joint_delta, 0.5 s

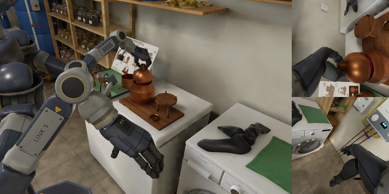R joints 102 79 -43 109 67 -106 34, 312 -529 316, 5 1 -100, 71 -70 3, 96, tips 15 -12 123, 21 106 124, 4 106 125, -13 107 122, -28 104 102. L joints -46 86 70 76 -56 -68 -75, 665 132 248, 30 39 -87, -80 60 -1, 21, tips 14 -27 124, 24 -64 126, 6 -64 125, -10 -43 56, -22 -42 51. Torso joints 600. Base. Camera 169 -837 712, 40 75 -53, 89 -46 2

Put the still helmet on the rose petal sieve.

L498486511509522511493485t504469489i497516494m499515493r500501500l500500500 B500500500
